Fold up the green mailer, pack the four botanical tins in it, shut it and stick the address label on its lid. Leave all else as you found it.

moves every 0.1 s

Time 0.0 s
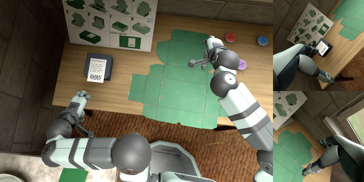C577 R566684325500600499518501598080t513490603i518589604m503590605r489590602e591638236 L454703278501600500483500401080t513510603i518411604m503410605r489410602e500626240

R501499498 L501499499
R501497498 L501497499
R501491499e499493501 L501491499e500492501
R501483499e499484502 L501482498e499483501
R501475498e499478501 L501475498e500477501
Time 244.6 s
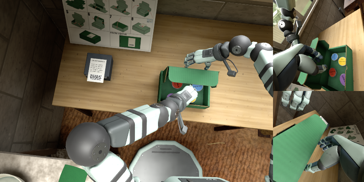C577 R566712323499599490401500515069t513498604i518581605m504580605r490581602e609639266 L552706286511599510423514438018t513476605i518445606m504445606r489445603e478616246

L492548500491503511500t500499500i500501500m500501500r500501500
L494550508493503509500
L495548513495502506500
L498545518
L500542519t500499500i500501500m500501500e506537528
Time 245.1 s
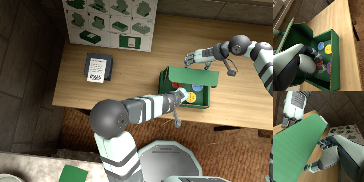C577 R566712323499599490401500515069t513498604i518581605m504580605r490581602e609638266 L549728290497600497420496441017t513476605i518446606m504446606r489446603e487628261

L500536517
L500528512
L500521507
L500514504
L500506501
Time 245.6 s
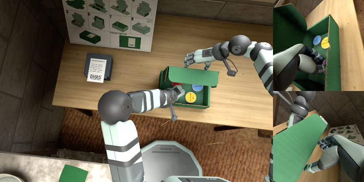C577 R566712323499599490401500515069t513498604i518581605m504580605r490581602e609638266 L549745297497600498420496440015t513475605i518447606m504447606r489446603e489640268

hold
hold
hold
L500505499500502500500
L499512499500503500500
L498516499500503500500
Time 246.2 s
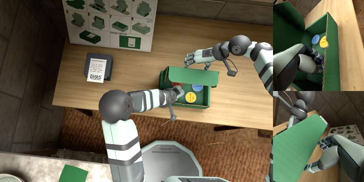C577 R566712323499599490401500515069t513498604i518581605m504580605r490581602e609638266 L549748297497600498418496442015t513475605i518447606m504447606r489446603e489642269

L499514501500503500500
L500508502
L500504503500501500500
L500504505i500497501
L500503507m499498501
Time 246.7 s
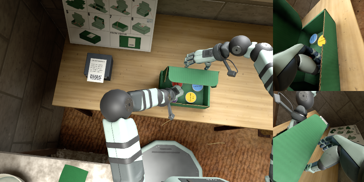C577 R566712323499599490401500515069t513498604i518581605m504580605r490581602e609638266 L549751298498600498417497445013t514475605i518450605m504448605r489446603e489646271

L500503508i500495501
L500502507t498499500m499497501
L500493501i499494501
L499484496i499496501m500499500
L500484495i500501500m501501500
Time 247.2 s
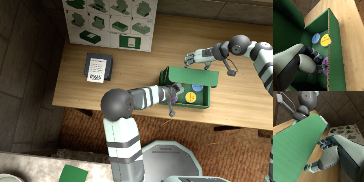C577 R566713323499599490401500515069t513498604i518581605m504580605r490581602e609639266 L549748301497600498417497445017t512475605i517444606m503446606r489446603e489643270

L500492496
hold
hold
L499505498
L499511495
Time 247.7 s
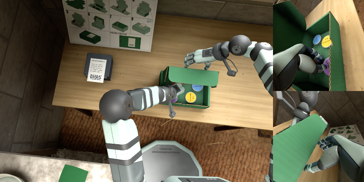C577 R566712323499599490401500515069t513498604i518581605m504580605r490581602e609638266 L549747300497600498417497445015t512475605i518446606m504447606r489446603e489642269

L498514493
L498513493
L499508496
Lm499499500
L499505500t501500500
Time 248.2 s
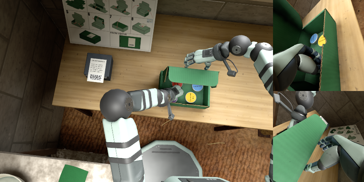C577 R566712323499599490401500515069t513498604i518581605m504580605r490581602e609638266 L549751298498600499417498444014t512475605i517447605m504448605r489446603e489645271

L499505503
L500505506t501500499
L500505507m500498500
L500505506t499498499i500497501
L499503502t499498500i500496501
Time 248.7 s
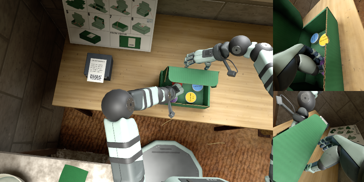C577 R566712323499599490401500515069t513498604i518581605m504580605r490581602e609639266 L549751300498600498417497445014t514476604i518451604m503448604r489446603e490646271

L498496500i500494502
L498486497t499496499i500498500m501500500
L499471488t499500500i500498500m500501500e492478489
L499459478e489469483
L499455474i500499500e489464479
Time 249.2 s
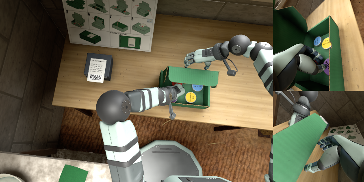C577 R566712323499599490401500515069t513498604i518581605m504580605r490581602e609638266 L549741297498600498417497445014t513474604i518447605m503447605r489446603e487637266

L500455474e491465476
L500455476502499498500
L501454478504498495500
L502452483505498492500
L504451489507498491500t500501500m500499500
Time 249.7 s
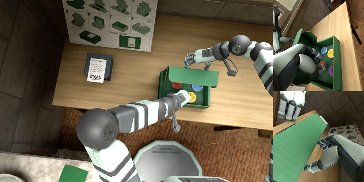C577 R566712323499599490401500515069t513498604i518581605m504580605r490581602e609639266 L549719286503600502418503443015t512474604i518446605m503447605r489446603e479621252

L505450493508497489500
L506452497508497489500t500502500i500499500m500498500r500499500
L507463512508497489500t500501500
L507478528508497489500t500501500i500498500r500498500
L507495541505498492500t500501500
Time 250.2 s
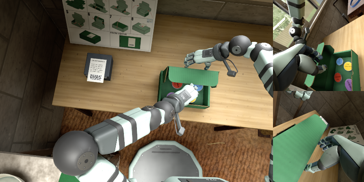C577 R566712323499599490401500515069t513498604i518581605m504580605r490581602e609639266 L553696290523596518424529441018t512476604i518445605m503445605r489445603e470617242

L506506543503499495500
L504507528
L501503509
hold
hold
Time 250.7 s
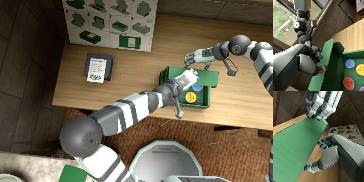C577 R566712323499599490401500515069t513498604i518581605m504580605r490581602e609638266 L554698302527594521426534441020t512477604i518444605m503445605r489444603e471622249

hold
L501500500
L502500500
hold
L501499499
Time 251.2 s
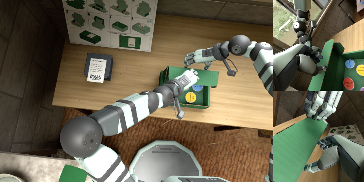C577 R566712323499599490401500515069t513498604i518581605m504580605r490581602e609639266 L555698302527594521426534441020t512477604i518444605m503445605r489444603e471622249

hold
hold
hold
L500507497
L500515496
